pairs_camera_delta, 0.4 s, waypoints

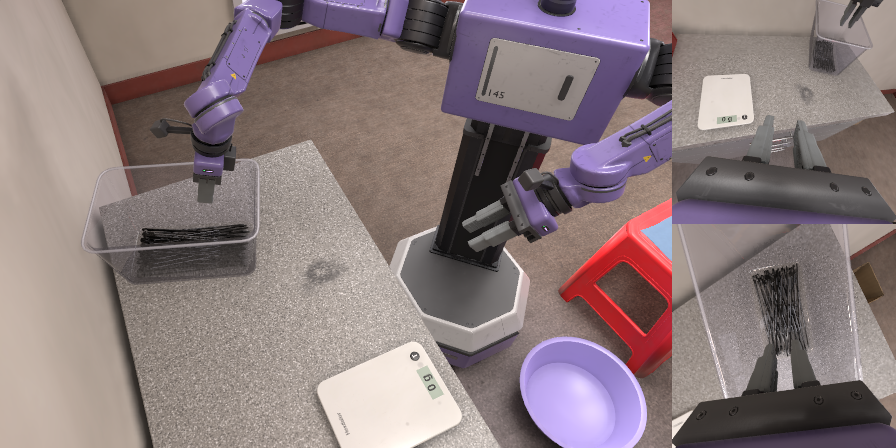R -252 -64 991, -26 61 75, -9 -79 61, 23. L 236 17 866, -76 45 47, -10 -79 60, 30. Camera 1792, -1 -60 -80

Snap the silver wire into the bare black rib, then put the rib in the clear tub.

R: position x=+53 y=-62 z=-12 rotation rx=-0.7 ry=-9.9 rz=+7.4 | L: position x=+0 y=+0 z=+0
